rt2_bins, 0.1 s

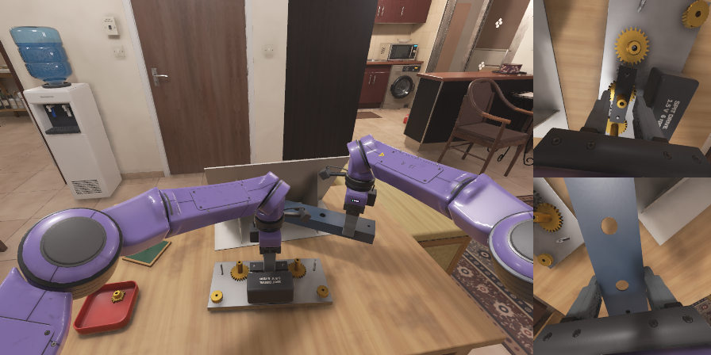R 643 -227 122, 0 0 -100, 93 -37 0, 62. L 562 -4 66, 0 0 -100, -100 -6 0, 36. Base. Camera 127 0 568, 86 0 -50, 0 -100 0

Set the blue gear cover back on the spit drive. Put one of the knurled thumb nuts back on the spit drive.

0 128 128 128 128 128 128 115 126 134 135 128 128 154 150 128 128 128
